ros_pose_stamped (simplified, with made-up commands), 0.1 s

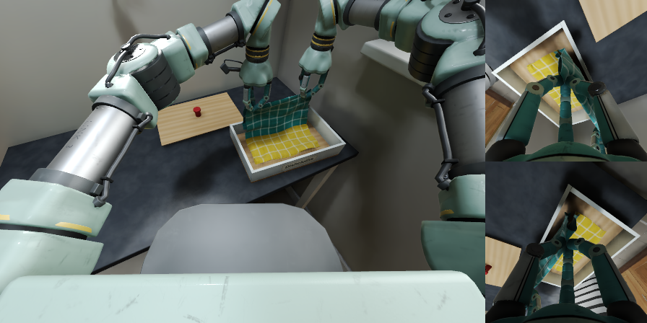R 652 -228 916, 0 0 -100, -94 -33 0, 1, tips 0 -9 148, 5 6 146, -6 8 149. L 585 -44 917, 0 0 -100, 94 33 0, 0, tips 0 7 147, 8 -6 148, -5 -4 147. Base. Camera 100 -2 1280, 58 -1 -81, -1 -100 0
right_pose: {position: {x: 0.6520, y: -0.2285, z: 0.9165}, orientation: {x: -0.817, y: 0.577, z: 0.000, w: 0.003}}
right_gripper: {position: 0.0012}
right_thumb: {thumb_x: 0.0000, thumb_y: -0.0086, thumb_z: 0.1483}
right_index: {index_x: 0.0050, index_y: 0.0061, index_z: 0.1464}
right_middle: {middle_x: -0.0055, middle_y: 0.0076, middle_z: 0.1488}
left_pose: {position: {x: 0.5853, y: -0.0444, z: 0.9172}, orientation: {x: 0.577, y: 0.817, z: -0.001, w: 0.001}}
left_gripper: {position: 0.0000}
left_thumb: {thumb_x: 0.0000, thumb_y: 0.0066, thumb_z: 0.1471}
left_index: {index_x: 0.0080, index_y: -0.0064, index_z: 0.1484}
left_middle: {middle_x: -0.0046, middle_y: -0.0038, middle_z: 0.1473}
base: {forward: 0.0000, left: 0.0000, turn_left: 0.000}

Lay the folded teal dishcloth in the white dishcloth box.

right_pose: {position: {x: 0.6452, y: -0.2309, z: 0.9073}, orientation: {x: -0.817, y: 0.577, z: -0.001, w: 0.002}}
right_gripper: {position: 0.0028}
right_thumb: {thumb_x: 0.0000, thumb_y: 0.0070, thumb_z: 0.1404}
right_index: {index_x: -0.0079, index_y: -0.0044, index_z: 0.1373}
right_middle: {middle_x: 0.0112, middle_y: -0.0062, middle_z: 0.1363}
left_pose: {position: {x: 0.5786, y: -0.0463, z: 0.9081}, orientation: {x: 0.577, y: 0.817, z: 0.000, w: 0.001}}
left_gripper: {position: 0.0029}
left_thumb: {thumb_x: 0.0000, thumb_y: -0.0063, thumb_z: 0.1401}
left_index: {index_x: -0.0086, index_y: 0.0047, index_z: 0.1372}
left_middle: {middle_x: 0.0106, middle_y: 0.0059, middle_z: 0.1370}
base: {forward: 0.0000, left: -0.0001, turn_left: 0.000}
